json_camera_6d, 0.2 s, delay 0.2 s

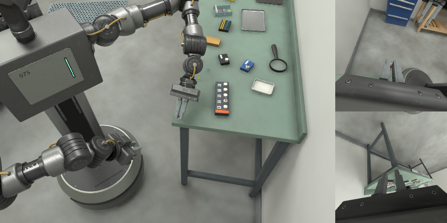R -117 128 999, 46 3 89, -69 -61 38, 20. L 46 18 1103, -26 96 8, -94 -27 21, 8. Camera 1811, -5 -58 -81
{"right": {"position": [-0.117, 0.128, 0.999], "rotation": [-0.554, 0.791, 0.259, -0.692, -0.611, 0.384], "gripper": 0.020}, "left": {"position": [0.046, 0.018, 1.103], "rotation": [-0.222, 0.023, -0.975, -0.941, -0.267, 0.208], "gripper": 0.008}}

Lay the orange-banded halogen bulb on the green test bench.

{"right": {"position": [-0.130, 0.128, 0.975], "rotation": [-0.555, 0.790, 0.259, -0.693, -0.612, 0.381], "gripper": 0.020}, "left": {"position": [0.116, -0.027, 1.152], "rotation": [-0.074, 0.001, -0.997, -0.997, -0.038, 0.074], "gripper": 0.000}}
